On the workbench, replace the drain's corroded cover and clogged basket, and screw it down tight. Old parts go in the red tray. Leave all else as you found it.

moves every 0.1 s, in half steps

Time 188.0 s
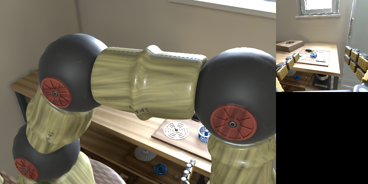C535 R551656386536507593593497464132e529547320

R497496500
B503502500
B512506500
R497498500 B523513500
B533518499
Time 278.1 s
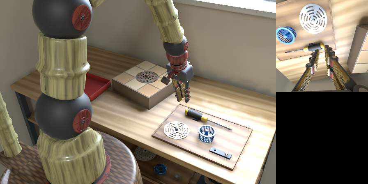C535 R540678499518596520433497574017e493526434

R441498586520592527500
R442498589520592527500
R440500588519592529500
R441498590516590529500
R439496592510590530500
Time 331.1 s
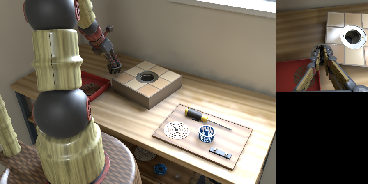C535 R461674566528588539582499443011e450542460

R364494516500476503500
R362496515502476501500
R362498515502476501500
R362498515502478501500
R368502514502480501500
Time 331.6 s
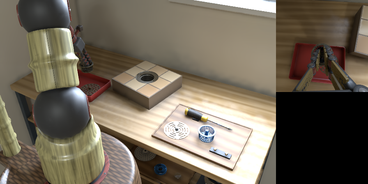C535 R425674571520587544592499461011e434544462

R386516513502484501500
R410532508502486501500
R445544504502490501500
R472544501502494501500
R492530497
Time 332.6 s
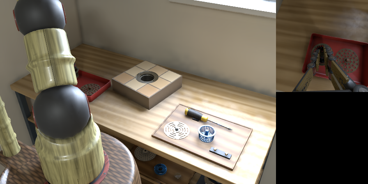C535 R408685573515587546595500469011e424554466

R500514500
R500528500
R501538498
R498532499
R501528496
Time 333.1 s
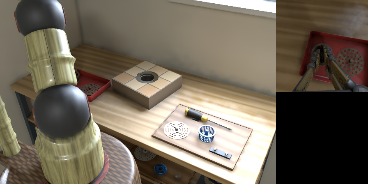C535 R408693574516587546595499469011e424560468

R501520496
R501510496
hold
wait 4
R501494498
hold
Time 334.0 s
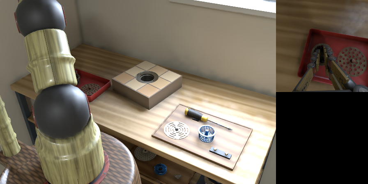C535 R408696573515587546595500469011e423562469

hold
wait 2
R501498496
R501502496
R501506496
R500506497
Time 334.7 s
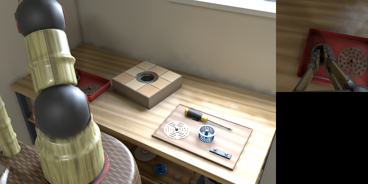C535 R408696573515587546595500469011e423563469

R500506497
R501496496
hold
hold
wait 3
R501496496500500500510
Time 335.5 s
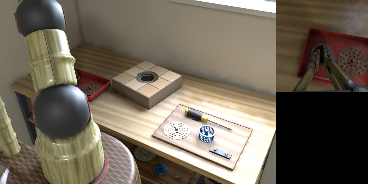C535 R408697573515587546595500469011e423563469

R501496496500500500507
R501494496
hold
R501494498
hold
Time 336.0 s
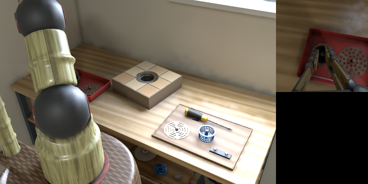C535 R408696573515587546595500469019e423563469

R501492498
R501470496
R502440494
R518416486500502500500
R541414468499508502500
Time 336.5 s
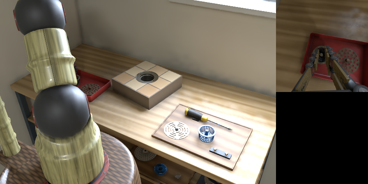C535 R410685572516587546595500468018e425555466

R574436447498512503500
R600462432496516502500
R614486423496518502500
R615496421496520502500
R614500420493522502500
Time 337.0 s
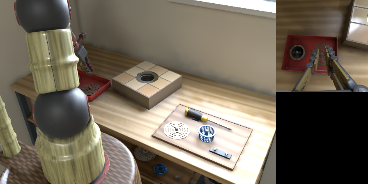C535 R435678555519589542589502455018e437540456

R614498420493524502500
R615498421494526501500
R617498420497526500500
R615498421497526500500
R615498418494528501500
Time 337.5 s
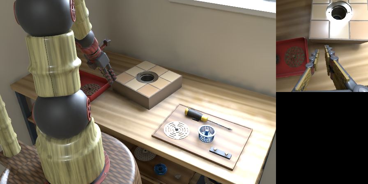C535 R464678535525590534577502437018e450533447

R614498420496528499500
R614498420496528499500
R614500420498528499500
R615498421498530499500
R617498420497530498500
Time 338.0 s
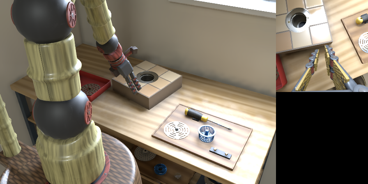C535 R490678517531591526561502421018e461529438

R615496421498528496500
R615498421498528496500
R614498420500528497500
R615498421500526497500
R617498420499524494500
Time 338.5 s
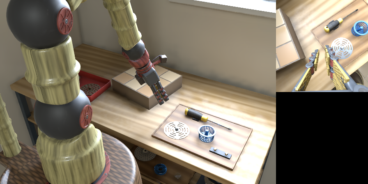C535 R521678495538591517540500408018e473527430

R617496420499524494500
R615496421499524494500
R614496420501522496500
R613498422502520494500
R602500429502516494500
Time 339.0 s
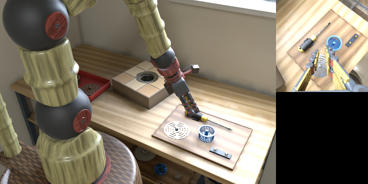C535 R549678476543590510522500402018e484528422

R587508440499512494500
R565520456498510496500
R541530471
R519524484500504497500
hold
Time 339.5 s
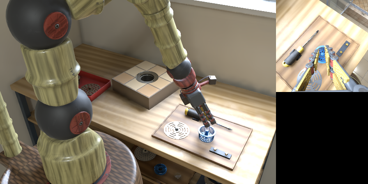C535 R561684467545589507516500401018e492534420

hold
R498496499
hold
hold
R500500500
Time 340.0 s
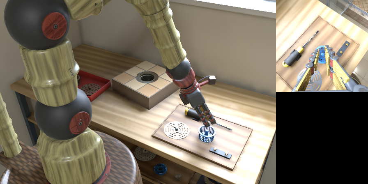C535 R561684467546589507516500401018e491534420

R500500500
hold
hold
hold
R501516496
R499534494
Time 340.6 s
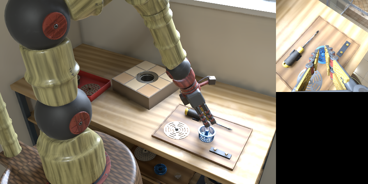C535 R561685468546589507516500401018e492536421

R499544494
R500536497
R500528497
R498520496
hold
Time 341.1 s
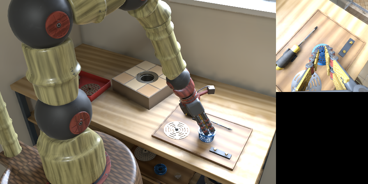C535 R562694467545589507516499401018e493543422

hold
hold
R500498497
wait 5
R500496497500500500491
hold
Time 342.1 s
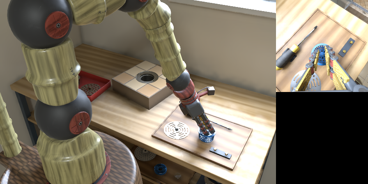C535 R561695467546589507516499401018e493544422

hold
hold
hold
hold
R498496499500500500496
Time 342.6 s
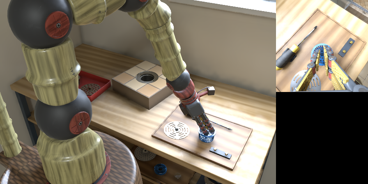C535 R561695467545589507516499401011e493544422

hold
R498486499
R500468497
R496444502500498500500e487466488
R491428508500496500500
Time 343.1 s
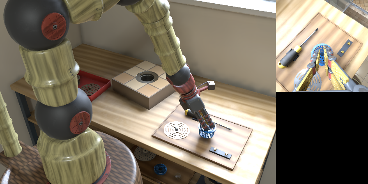C535 R561690467546589507516499401011e491540420

R477420531499492502500
R459424562499488502500
R443440590498484503500
R433462604500480503500
R428482611500478503500
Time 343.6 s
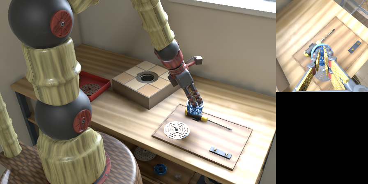C535 R549673487543589512529499404011e485527425

R425492611500476503500
R424496613500476503500
R427498613502476501500
R427498613502476501500
R427496613502474501500
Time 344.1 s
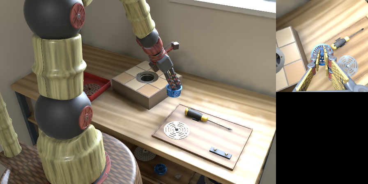C535 R531673516539590520548498412011e480529439

R427496613503474502500
R428498611504476501500
R428496611503478500500
R429496609503480500500
R432498602503482500500
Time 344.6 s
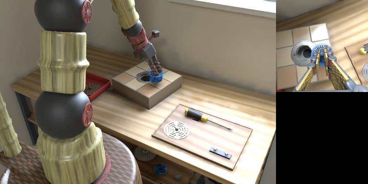C535 R513673545535589528564499423011e473533454

R442502589503486500500
R455510568503488500500
R468522546503492500500
R482522524
R494510508502498501500
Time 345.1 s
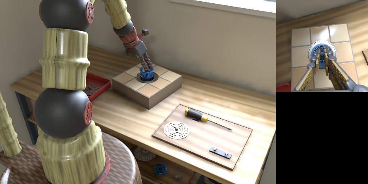C535 R504677559534589531569499428011e469541463

hold
hold
hold
hold
R501514498
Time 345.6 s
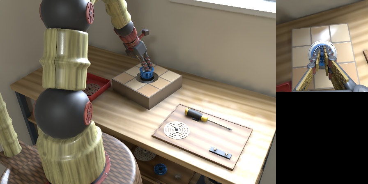C535 R504677559533589531569500428011e469541463

R503528500
R501540498
R501536498
R500532497
R501526496
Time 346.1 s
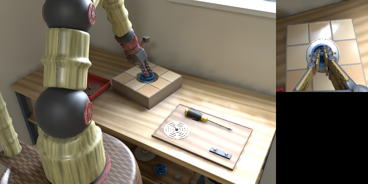C535 R504687560533589531569500428011e470548467

R501522496
R500514497
R500506497
hold
hold
R501498496500500500510
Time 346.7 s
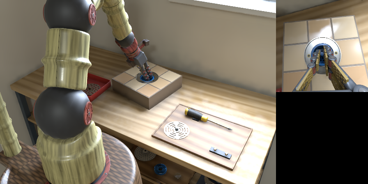C535 R504690560533589531569500428011e470550468

R501498496500500500507
hold
hold
hold
hold
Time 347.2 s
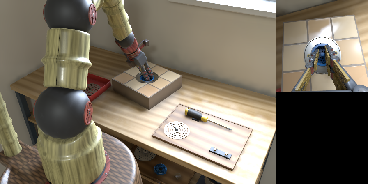C535 R504691560533589531569500428018e470551468

R500478497
R501452496
R508434479500506503500
R519438444503516510500
R532458409503528517500
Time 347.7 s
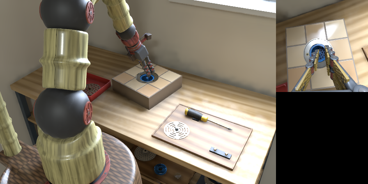C535 R506679553532590530564503423018e470541462

R544480383501538523500e534458453
R548494374500546527500e540466455
R548500371499552529500e542470456
R548500371497558530500
R546500370495560531500
